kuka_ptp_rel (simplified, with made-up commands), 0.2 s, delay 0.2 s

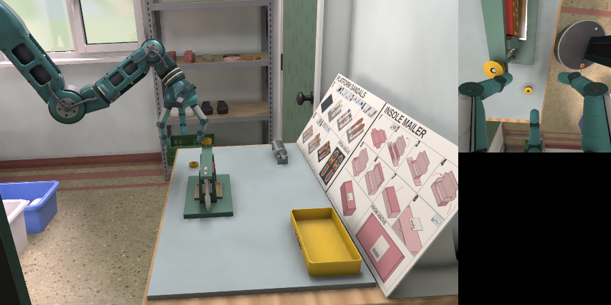R joints -18 20 103 -25 -91 -147, 513 90 1043, 0 -1 -100, -92 40 0, 89, tips 0 -51 152, 46 27 153, -46 27 152. Torso joints 835. Base. Camera 650 -986 1413, -1 93 -37, 100 -1 -4

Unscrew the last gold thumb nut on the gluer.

PTP_REL {A1 1.98, A2 1.09, A3 -1.71, A4 1.11, A5 1.24, A6 -1.25}
GRIP(90.8)
SET_thumb({thumb_x 0.0, thumb_y -1.0, thumb_z -0.1})
SET_base({forward -0.1, left 0.0, turn_left -0.05})
